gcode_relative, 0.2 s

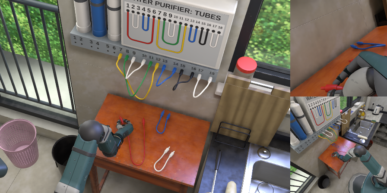R 689 50 34, 69 60 -41, 65 -76 -3, 4, tips 15 33 125, 16 58 126, 7 45 64. Base. Camera -333 -455 1649, 59 22 -78, 40 -91 4

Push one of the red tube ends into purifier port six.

G91 G1 X-2.2 Y0.1 Z3.5 A0.0 B0.0 C0.0 S0.0
M100 (thumb) 0.0 1.0 0.0
M100 (index) 0.0 -1.2 -0.1
M100 (middle) 0.0 -0.1 -1.0
